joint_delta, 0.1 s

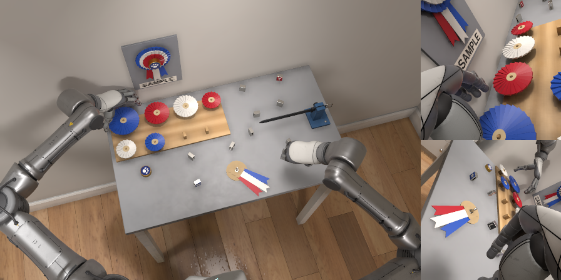R joints 41 66 -24 127 89 -69 -30, 575 -220 112, 33 1 -94, 7 100 4, 16, tips 15 28 134, 16 74 136, 7 47 80, -11 44 71. L joints 59 75 -53 98 94 -53 1, 694 358 74, -3 -8 -100, -82 57 -2, 104, tips 8 19 128, 25 -122 129, 7 -123 130, -12 -123 125. Torso joints 579. Base. Camera 55 -11 1328, 42 5 -91, 9 -100 -1

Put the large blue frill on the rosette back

Rt500500500i500500500m500500500r500500500 L497500499501497503501500t500500500i500500500m500500500r500500500 B500500500
